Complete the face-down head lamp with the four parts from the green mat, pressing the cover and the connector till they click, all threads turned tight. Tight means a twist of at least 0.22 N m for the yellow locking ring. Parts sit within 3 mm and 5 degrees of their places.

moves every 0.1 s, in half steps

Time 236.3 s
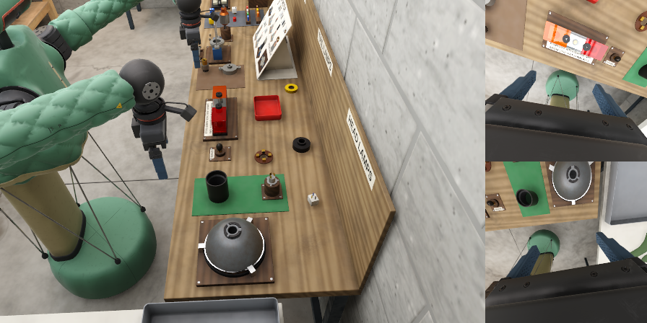C545 R442652409500600500514500401110e336602340 L445672560500600500514500401110e392635673

R496496502 L498498502
B501497500
B504489500
B507478500
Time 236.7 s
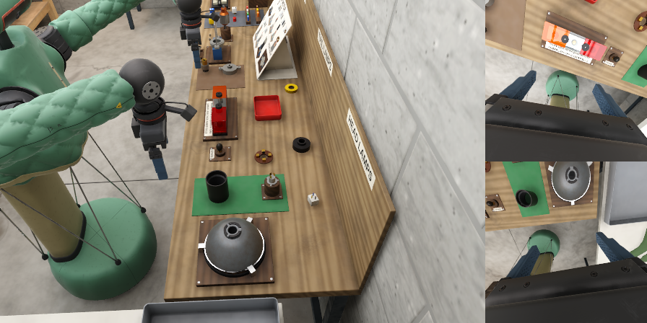C545 R443651408500600500514500401110e337602338 L446672558500600500514500401110e393635672

B510467500
B513459500
B515452500
B516449500
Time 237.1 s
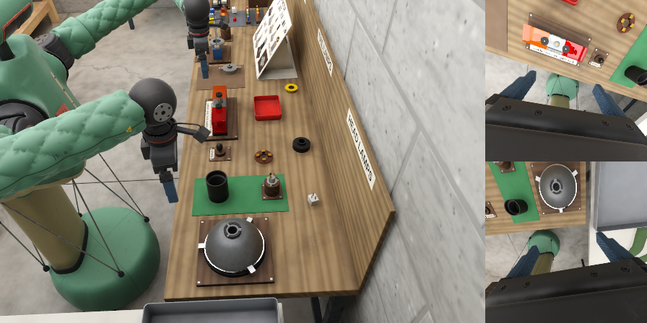C545 R450652392500600500514500401110e344602323 L454672543500600500514500401110e401635656

B516449500
L494496504 B516451499
B514456499
B512462500
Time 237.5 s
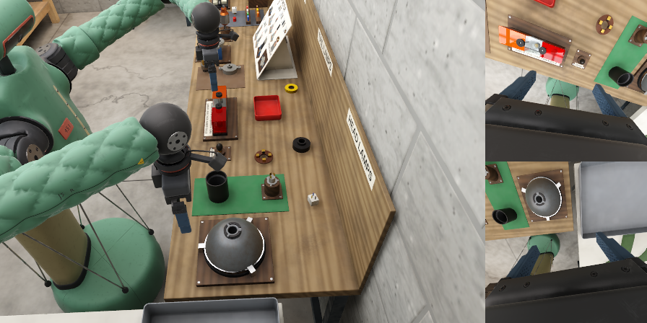C545 R460652371500600500514500401110e353602304 L463672522500600500514500401110e410635638

B509472500
R496496504 B505483499
hold
hold
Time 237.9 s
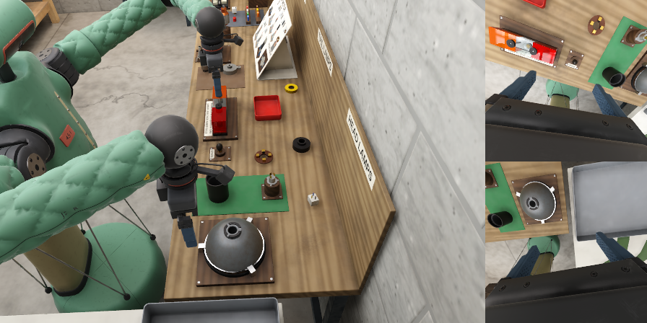C545 R463652365500600500514500401110e356601296 L466672516500600500514500401110e413635630

hold
hold
hold
hold
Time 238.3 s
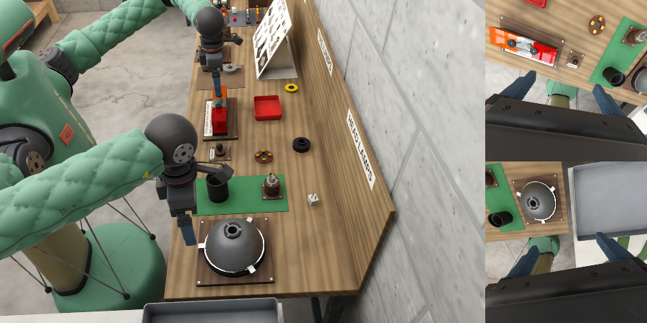C545 R463652365500600500514500401110e356602296 L466672516500600500514500401110e414635630

hold
hold
hold
hold
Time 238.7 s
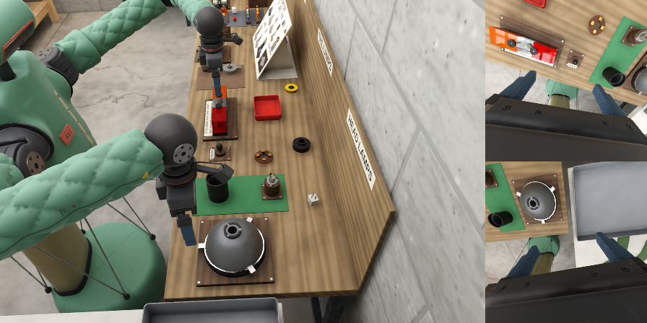C545 R462652366500600500514500401110e356602296 L466672517500600500514500401110e413635630

R503504512500500500460
R511510525500500500460
R525522553500498500460
R536532578500496500500
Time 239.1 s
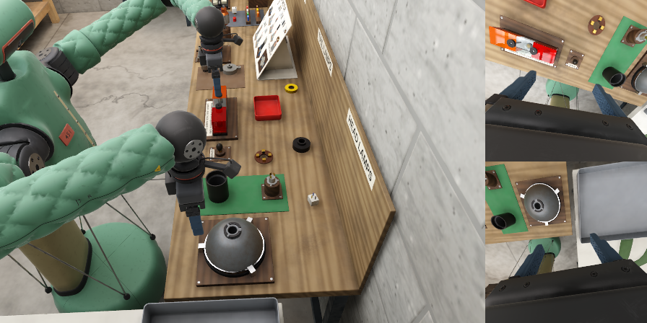C545 R466656373499600500515500401078e361598299 L466672516500600500514500401110e414635630

R548542600500490500469
R554548609500486498500
R556552615500484498500
R554550613502484498500
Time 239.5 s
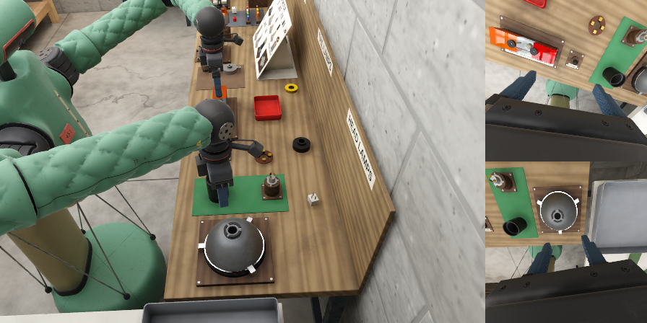C545 R478666395499600499524499403058e380586313 L466672517500600500514500401110e414635630

R557550615502482498500
R556550613502482498500
R557552615502482500500
R557554615502482500500
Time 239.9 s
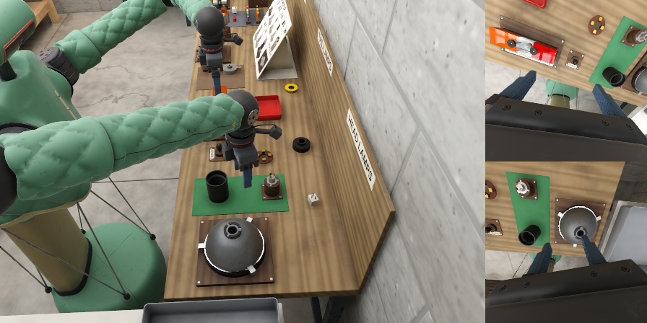C545 R490677418499600500536500407058e402580331 L466672516500600500514500401110e414635630

R556556611502482498500
R554558607502482498500
R554564607500482498500
R550568601500484498500
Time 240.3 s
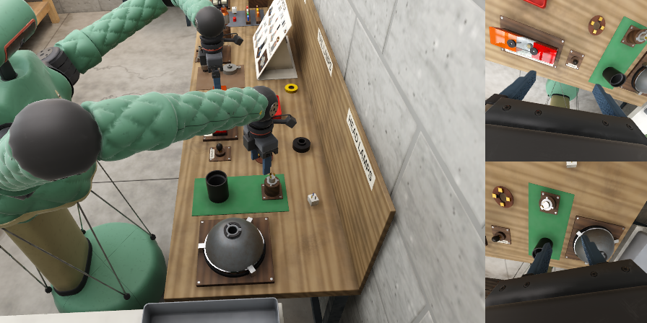C545 R500689437499600499546500411058e423581351 L466672517500600500514500401110e414635630

R545578594502486498500e606574568
R541584580502490498500e606608538
R531582554502494498500e587608521
R518570535e565588514
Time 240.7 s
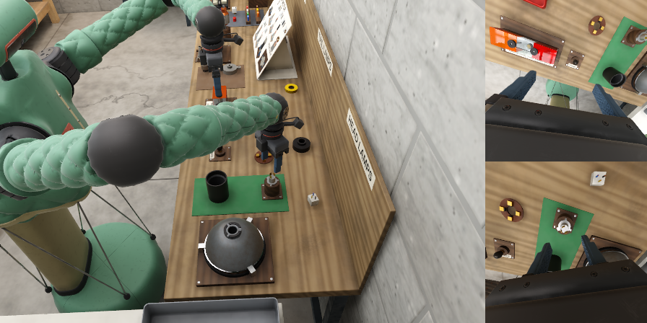C545 R509706454499600500553500415058e442596360 L466672517500600500514500401110e414635630

R507550516e543562510
R500530506e529542508
hold
R498502500
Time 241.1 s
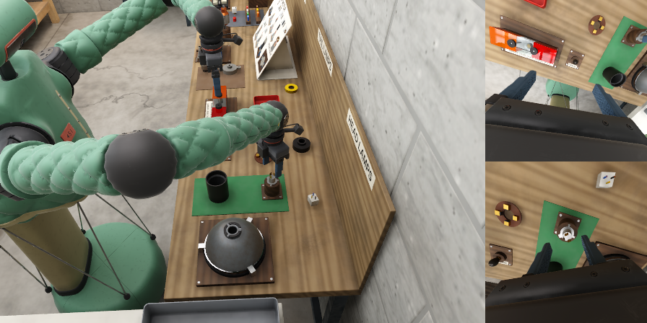C545 R510714456500600500553500415058e446604360 L466672517500600500514500401110e414635630

hold
hold
hold
hold
R498496498
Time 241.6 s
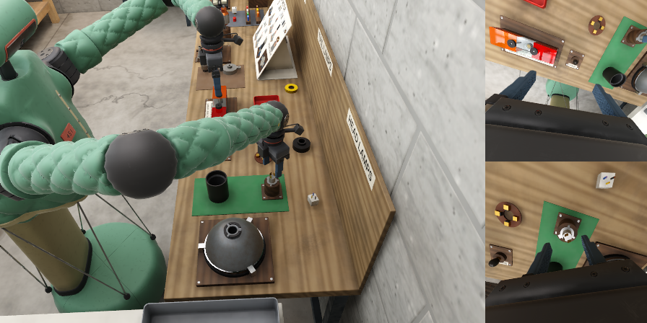C545 R510714456500600500553500415058e446604360 L466672517500600500514500401110e414635630

R496494498
hold
hold
hold
R498504498500498500482
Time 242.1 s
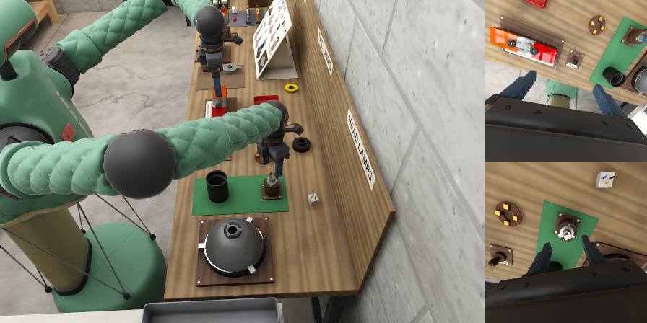C545 R510714456500600500553500415058e446604360 L466672517500600500514500401110e414635630

R498512498500494500500
R498528496500490500500
R498538498500490500500
R500540498500494500500
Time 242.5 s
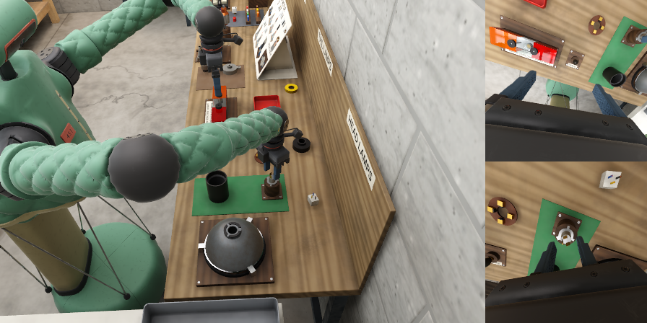C545 R510720455500600500558500418040e447606360 L466672517500600500514500401110e414635630

R500536500
R498524500
R496514500e517524509
Re514522507
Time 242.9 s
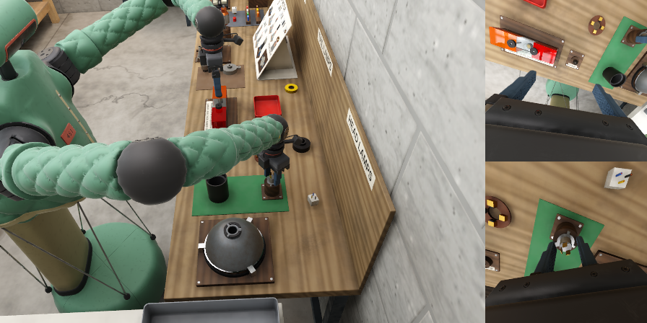C545 R510726455500600500558500419040e449609361 L466672517500600500514500401110e414635630

hold
hold
R498496500500500500475
hold
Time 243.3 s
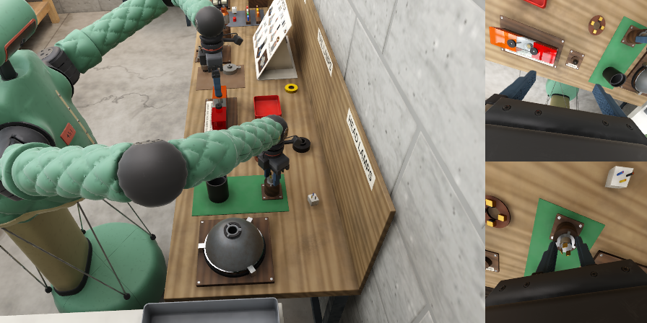C545 R510726455500600500559500419025e450610361 L466672517500600500514500401110e414635630

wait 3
R498498500500500500492
hold
hold
R498486500
R498470500
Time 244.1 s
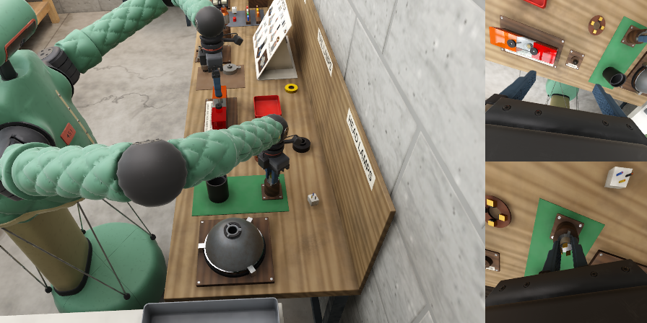C545 R510725455500600500559500419020e449610361 L466672517500600500514500401110e414635630

R498442500500504500500
R498418498500512500500
R496404494500534500500
R491406486498558500500e476464495
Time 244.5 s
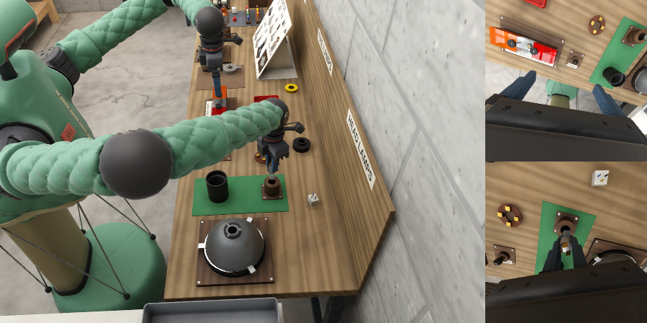C545 R510709455500600500544500410020e445602359 L466672517500600500514500401110e414634630

R483420475498572500500e478490473
R476436463500576500500e474494463
R473452449500578500500e468482464
R469464442500578500500
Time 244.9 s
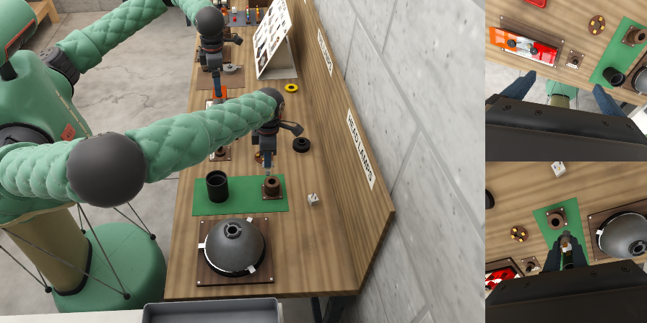C545 R505697446500600500491500400020e436597351 L466672517500600500514500401110e414635630

R464476436500578500500
R462484436500578500500e465500454
R462490436500578500500e471520446
R462496436500578500500e467514450
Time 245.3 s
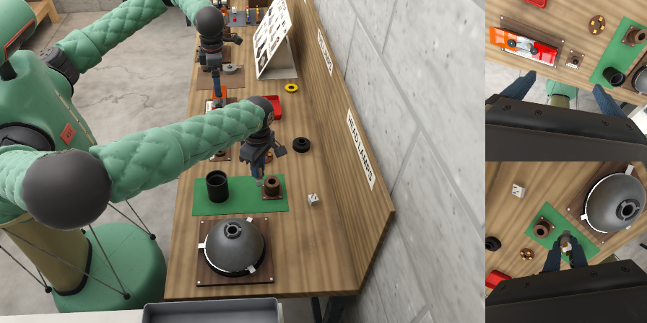C545 R499694435500600500445500417020e426595339 L466672517500600500514500401110e414635630

R462498434500576500500e464498462
R462496436498576500500e460490468
R460494436498578500500
R460496436500578500500
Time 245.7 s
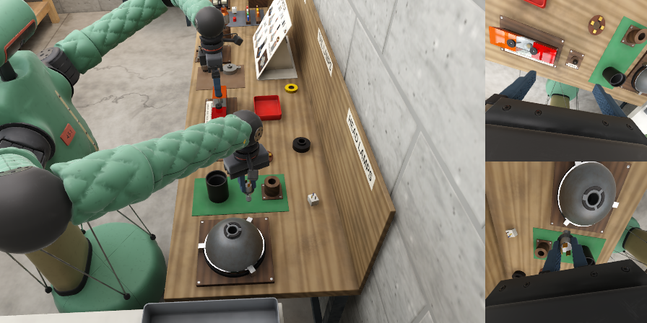C545 R491694421500600500409500458020e415593330 L466672516500600500514500401110e414635630

R460496430500574500500
R456498426500566502500
R458500430498546502500e454496466
R465502440498524500500e462502472
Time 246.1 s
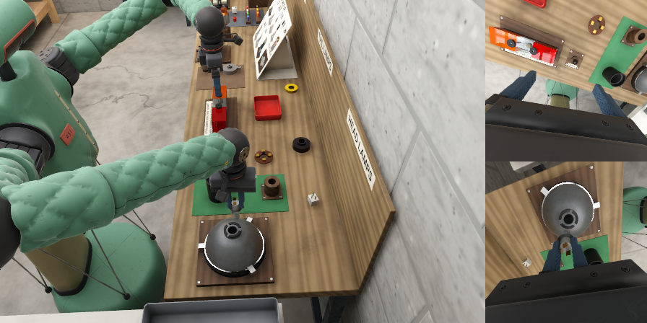C545 R482695404500600500400500505020e402592320 L466672516500600500514500401110e414635630

R476504461498508500500e481506483
R485506479
R493504490
hold
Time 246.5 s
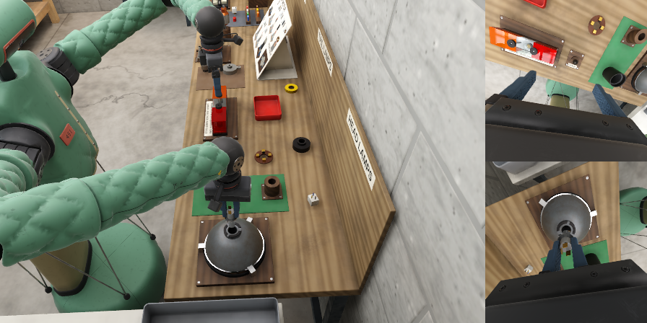C545 R480696400499600500400500507020e397593316 L466672517500600500514500401110e414635630

hold
hold
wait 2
R498496504
hold
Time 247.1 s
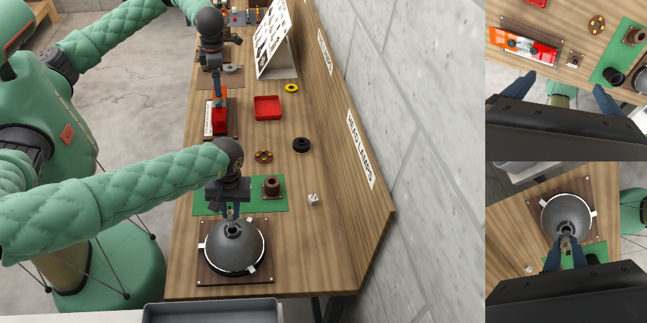C545 R480696400500600500400500507020e397593316 L466672516500600500514500401110e414635630

hold
R496496502
hold
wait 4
R498502500
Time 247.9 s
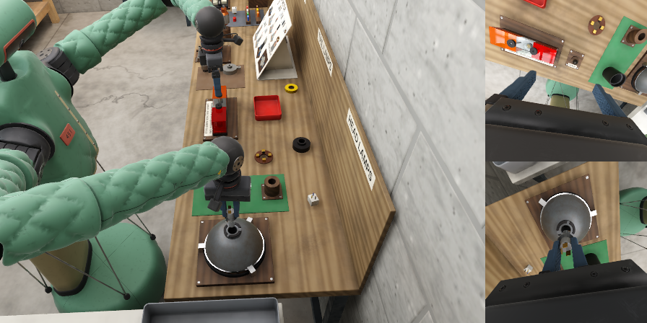C545 R480696400500600500400500507020e397593316 L466672516500600500514500401110e414635630

R496508500
R496522500500502498500
R496532502
R498540502
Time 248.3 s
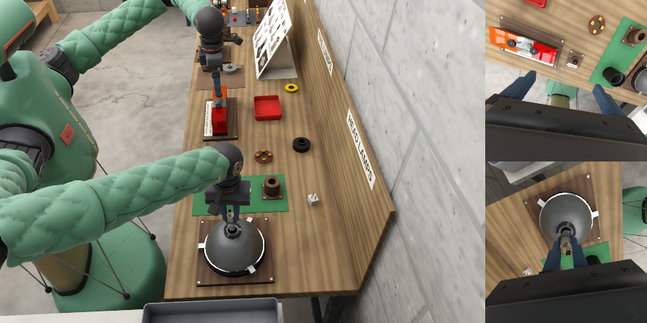C545 R479701400500600500400500508020e398594316 L466672516500600500514500401110e414635630

R498540502
R498538502
R498530500
R496520500
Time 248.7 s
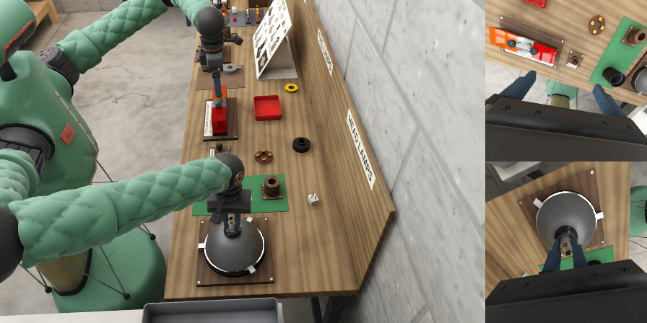C545 R480709400500600500400500507020e402596317 L466672516500600500514500401110e414635630

R496514502
R498508502
R498504502
hold
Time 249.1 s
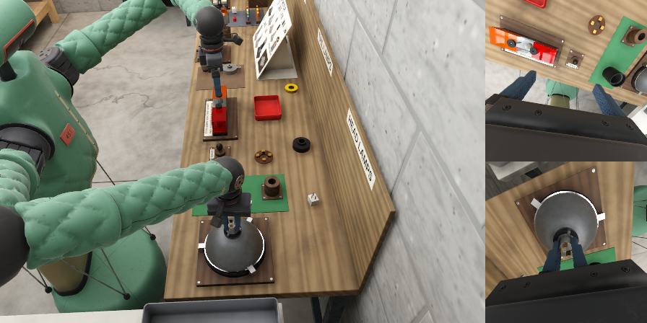C545 R479712400500600500400500508020e403597318 L466672516500600500514500401110e414635630

R498498500
hold
hold
R498498502500500500518
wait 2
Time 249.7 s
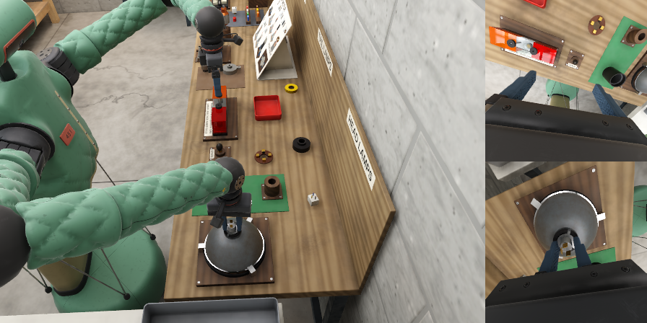C545 R480712400500600500400500508038e404597318 L466672516500600500514500401110e414635630

hold
hold
R496496500
hold
hold
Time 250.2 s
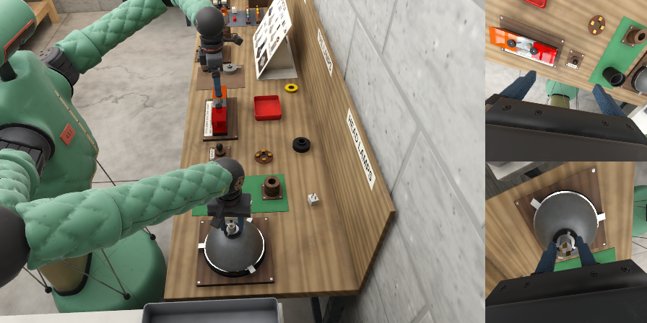C545 R479712400500600500400500508038e403597318 L466672516500600500514500401110e414635630

hold
R498484502 L505500512500500500484
R498470502 L515504525
R498444502 L533508546
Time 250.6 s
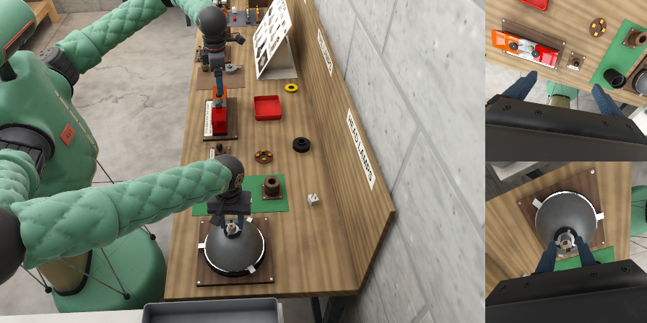C545 R479709400500600500400500507038e402596317 L469673519500600500514500401096e413636631

R496422500 L548514565
R494398494e469484490 L563518583
R487384485e459488484 L573522596500502498500
R478388465 L578522600
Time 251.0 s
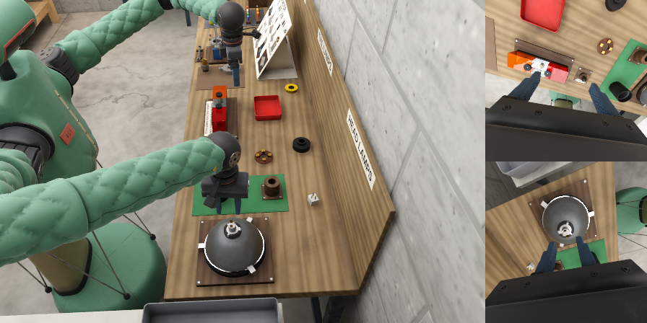C545 R478688398500600500400500507038e393593314 L483678537500600500513500401094e408641636

R467406444 L576522598500502500500e489524515
R455436420 L578522598500502500500e493520510
R448466403 L578524598e496518506
R449488405 L569522588502502498500
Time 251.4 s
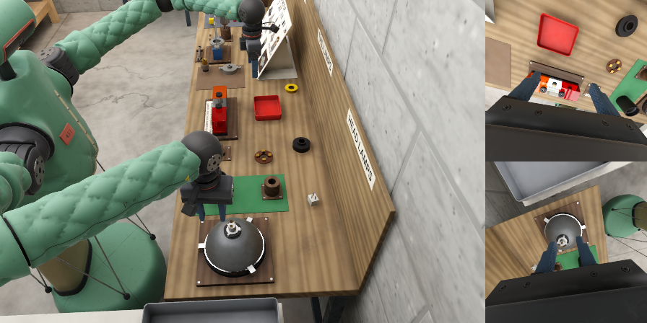C545 R469677381501600500400501507038e375601301 L499683557499600500512500401094e405645640

R453496414 L560516579502502498500
R458498424 L554514569
R465498440 L543514558500502498500
R471498456e479558475 L530510542
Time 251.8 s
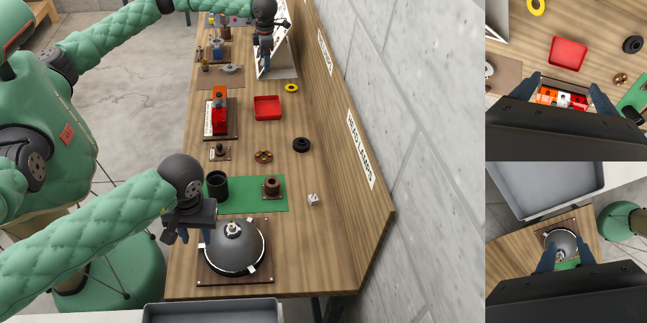C545 R462676367501600501400500507038e362620290 L509686570500600500511500401094e405647640

R476498461e487570475 L526508537
R476500459e485558481 L526508537
R476500459e474510493 L526508535
R472496458e454456505 L528510540500502500500
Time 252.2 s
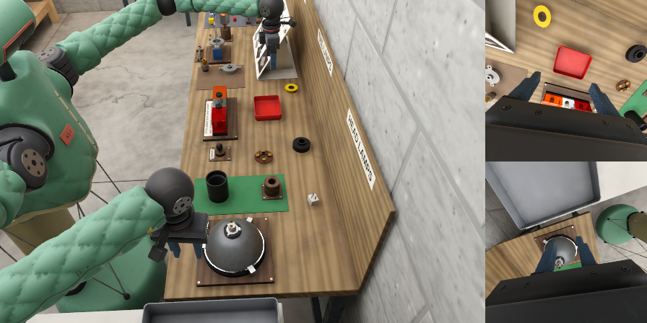C545 R458677358500600501400500507038e356632285 L515689577500600500510500401094e405648640

R465494450e439424515 L537518554
R463494442e437436516 L544522562
R465496440e440462509 L552532569500502498500
R467498440e450474509 L562544577
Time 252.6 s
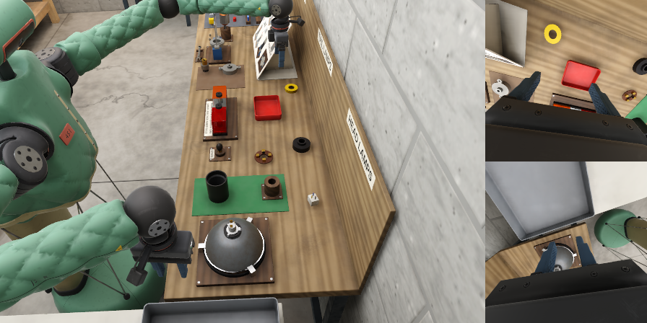C545 R452676348500600500400500507038e339618288 L524693589500600499509499400094e408651639

R473500449 L564562579502502500500
R480498465 L562578579502502500500
R487498483 L548594565
L531602544500502498500
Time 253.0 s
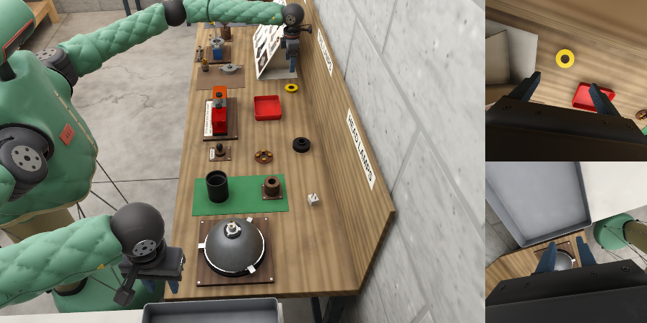C545 R448677340500600500400500507038e331613290 L537712605499600500508500400094e413658634

L515600525
L505586512
L500564502
L498538500
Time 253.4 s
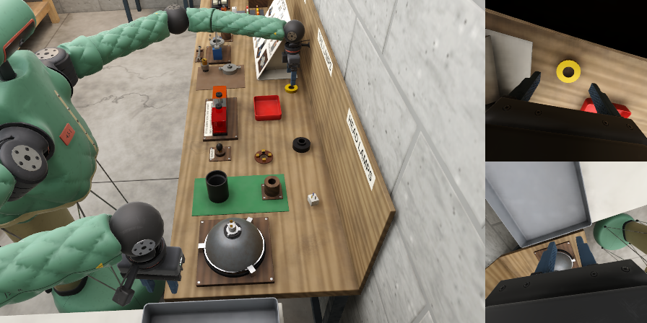C545 R448677340500600500400500507038e330613290 L539729607500600500507500400094e415666633

L498522500
hold
hold
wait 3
L496496502
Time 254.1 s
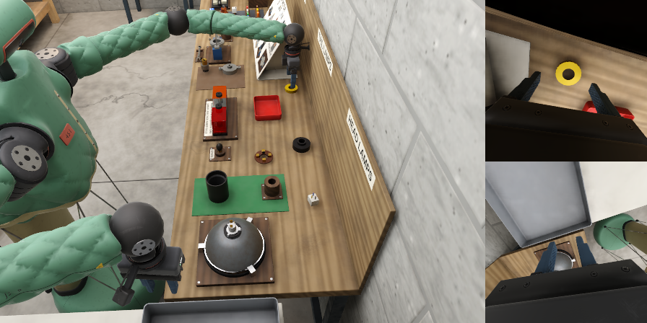C545 R448677340500600500400500507038e331613290 L539731607500600500507500400094e415667633

L496494502
hold
hold
hold
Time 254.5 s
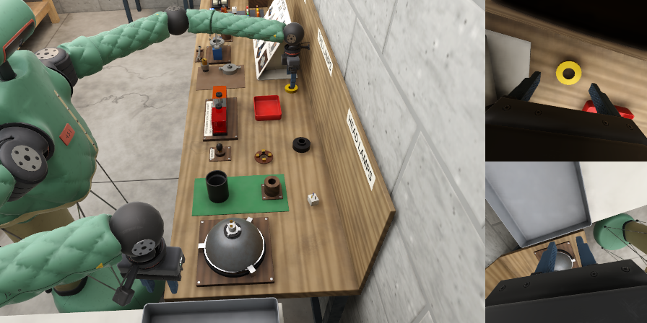C545 R448677340500600500400500507038e331613290 L539730607500600500507500400094e414667633

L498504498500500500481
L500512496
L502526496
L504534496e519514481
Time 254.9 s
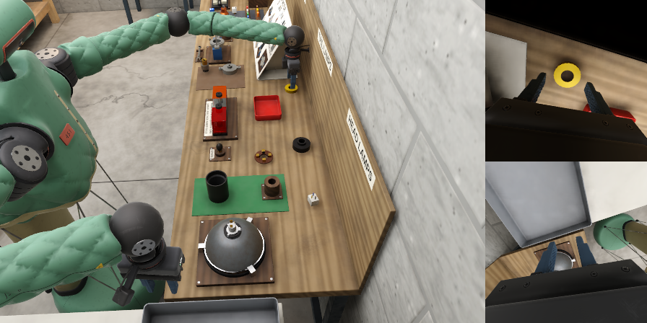C545 R448677340500600500400500507038e331613290 L539734606500600500507500400075e415668632

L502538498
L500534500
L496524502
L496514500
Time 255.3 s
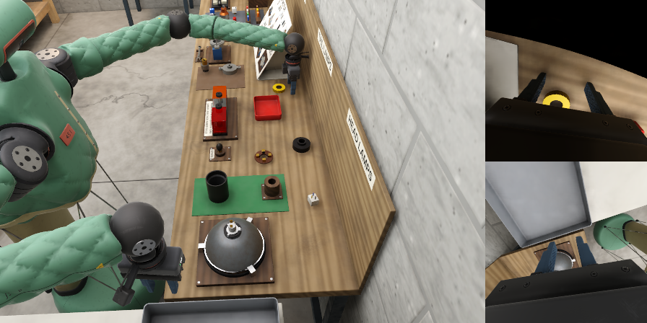C545 R448677340500600500400500507038e331614290 L540741606500600500507500400075e416671632

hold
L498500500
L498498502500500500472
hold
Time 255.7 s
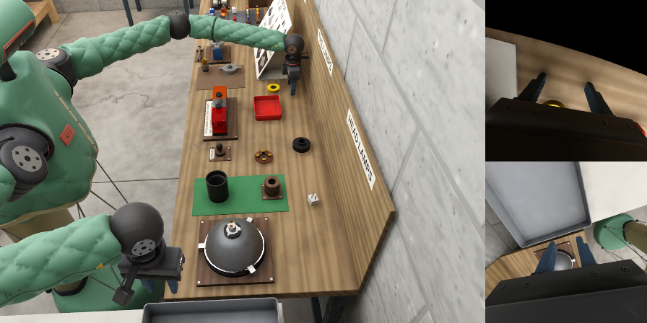C545 R448677340500600500400500507038e331614290 L540741606500600500507500400075e416671631

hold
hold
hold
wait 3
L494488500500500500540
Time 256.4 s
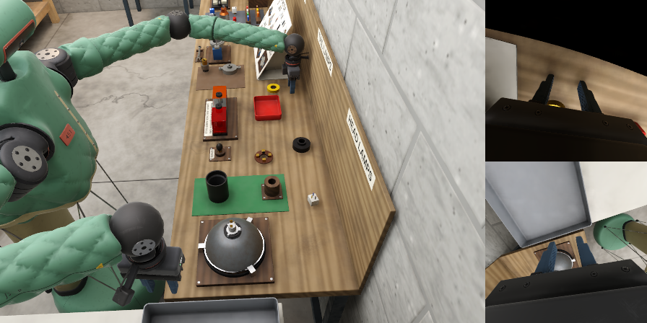C545 R448677340500600500400500507038e331614290 L540741606500600500507500400047e416671631

L490476501
L482458501
L468448500
L446454501
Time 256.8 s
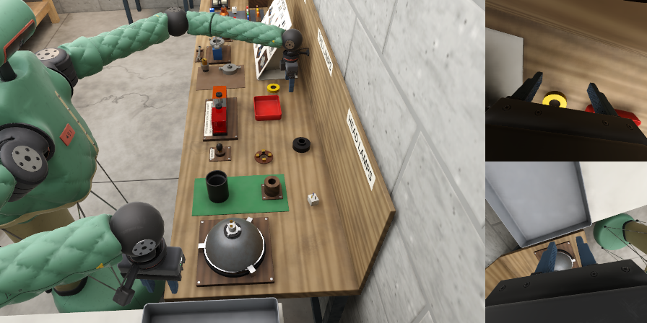C545 R448677340500600500400500507038e331614290 L536734605500600500507500400087e413668635

L428470504
L428486506
L438494505
L458500504
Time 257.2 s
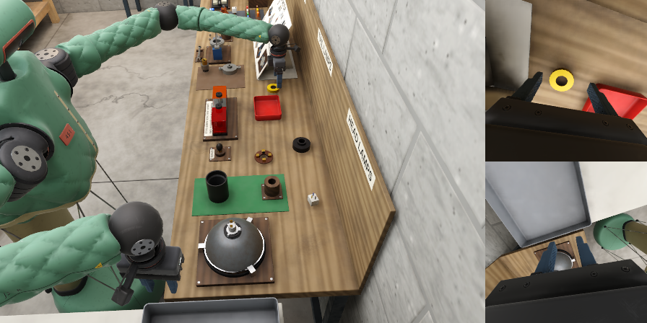C545 R447677340500600500400500508038e331614290 L523730606500600500507500400087e402666644

L474500503
hold
L494498500
hold
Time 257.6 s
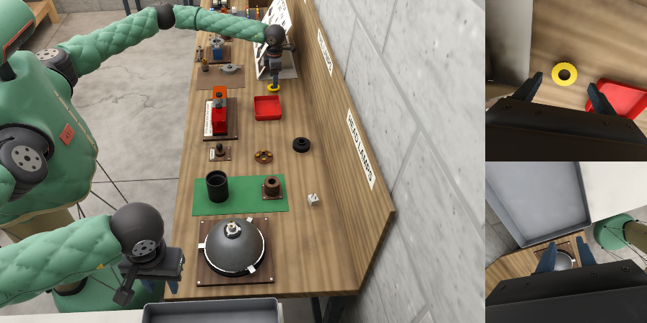C545 R448677340500600500400500507038e331614290 L520731606500600500507500400087e399667646

hold
L496508504500500498488
L496520508
L496536508
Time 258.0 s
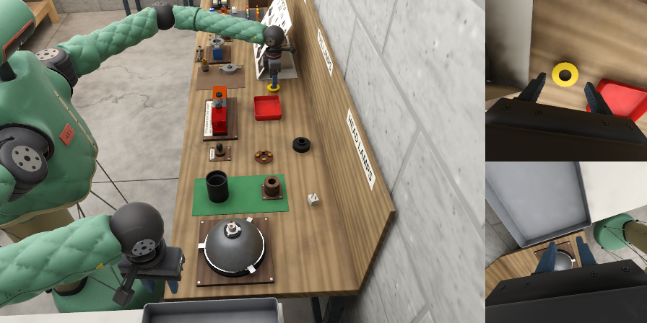C545 R448677340500600500400500507038e331614290 L519733607500600500507500400075e399668646

L498544504
L498540502e515516489
L498524500e512508491
L498508500
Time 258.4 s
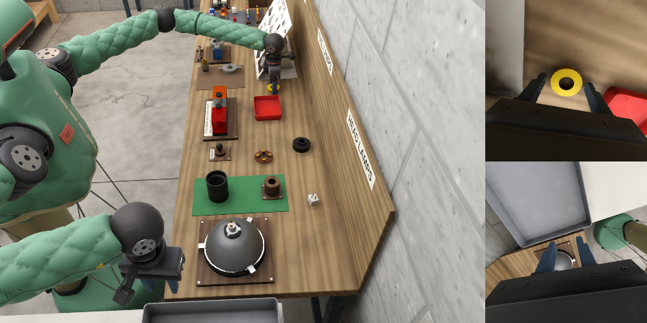C545 R448677340500600500400500507038e331613290 L519741607500600500507500400075e399670646

hold
hold
L498498502500500500472
hold
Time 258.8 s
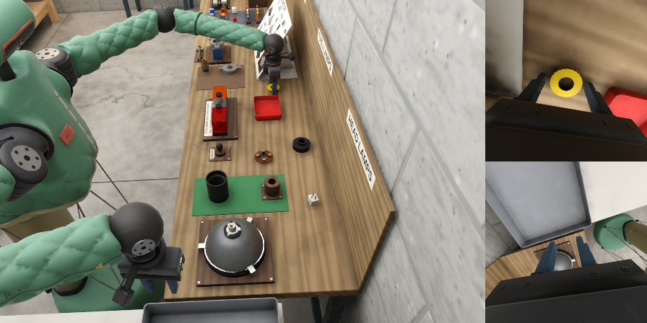C545 R448677340500600500400500507038e331613290 L519741607500600500507500400075e399670646

hold
hold
hold
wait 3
L498484502
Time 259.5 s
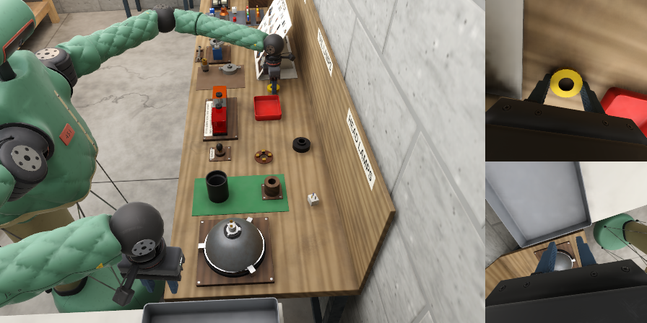C545 R448677340500600500400500507038e331613290 L519741607500600500507500400056e399670646

L498466502
L498436500500498500500
L498412498500496500500
L498386496500488500500
